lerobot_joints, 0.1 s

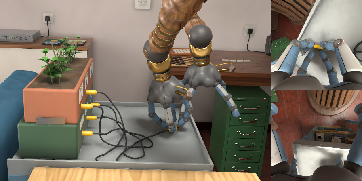R joints 20 78 -114 119 77 -84 48, 410 -14 52, -14 -19 -97, 57 79 -23, 195, tips 0 -136 159, 137 0 162, 0 138 162, -139 0 162. L joints 41 91 -125 110 99 -49 -30, 519 126 35, -23 -24 -94, -4 97 -24, 35, tips 0 28 179, 27 0 179, 0 -27 179, -27 0 179. Torso joints 359. Camera 495 1308 510, 13 -95 -30, -99 -14 3
{"right_j1.pos": 20.3, "right_j2.pos": 78.0, "right_j3.pos": -113.9, "right_j4.pos": 118.7, "right_j5.pos": 77.3, "right_j6.pos": -84.3, "right_j7.pos": 48.2, "right_grip.pos": 100, "right_thumb_x.pos": 0.0, "right_thumb_y.pos": -136.3, "right_thumb_z.pos": 158.9, "right_index_x.pos": 136.6, "right_index_y.pos": 0.1, "right_index_z.pos": 162.4, "right_middle_x.pos": 0.3, "right_middle_y.pos": 137.8, "right_middle_z.pos": 161.7, "right_ring_x.pos": -138.7, "right_ring_y.pos": 0.2, "right_ring_z.pos": 161.7, "left_j1.pos": 40.8, "left_j2.pos": 90.7, "left_j3.pos": -125.4, "left_j4.pos": 110.2, "left_j5.pos": 99.1, "left_j6.pos": -49.1, "left_j7.pos": -29.6, "left_grip.pos": 18, "left_thumb_x.pos": 0.0, "left_thumb_y.pos": 27.6, "left_thumb_z.pos": 178.7, "left_index_x.pos": 27.0, "left_index_y.pos": 0.4, "left_index_z.pos": 179.0, "left_middle_x.pos": 0.1, "left_middle_y.pos": -26.6, "left_middle_z.pos": 178.5, "left_ring_x.pos": -27.3, "left_ring_y.pos": 0.1, "left_ring_z.pos": 178.7, "t1.pos": 358.9}

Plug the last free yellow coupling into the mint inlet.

{"right_j1.pos": 20.3, "right_j2.pos": 77.7, "right_j3.pos": -114.1, "right_j4.pos": 118.2, "right_j5.pos": 76.8, "right_j6.pos": -83.9, "right_j7.pos": 47.8, "right_grip.pos": 100, "right_thumb_x.pos": 0.0, "right_thumb_y.pos": -136.3, "right_thumb_z.pos": 159.0, "right_index_x.pos": 137.9, "right_index_y.pos": 0.1, "right_index_z.pos": 161.3, "right_middle_x.pos": 0.4, "right_middle_y.pos": 137.8, "right_middle_z.pos": 161.7, "right_ring_x.pos": -138.6, "right_ring_y.pos": 0.2, "right_ring_z.pos": 161.8, "left_j1.pos": 40.5, "left_j2.pos": 90.3, "left_j3.pos": -125.6, "left_j4.pos": 110.0, "left_j5.pos": 98.7, "left_j6.pos": -48.9, "left_j7.pos": -29.3, "left_grip.pos": 18, "left_thumb_x.pos": 0.0, "left_thumb_y.pos": 28.2, "left_thumb_z.pos": 178.7, "left_index_x.pos": 27.5, "left_index_y.pos": 0.4, "left_index_z.pos": 179.2, "left_middle_x.pos": 0.1, "left_middle_y.pos": -26.7, "left_middle_z.pos": 178.5, "left_ring_x.pos": -27.3, "left_ring_y.pos": 0.3, "left_ring_z.pos": 178.7, "t1.pos": 358.9}
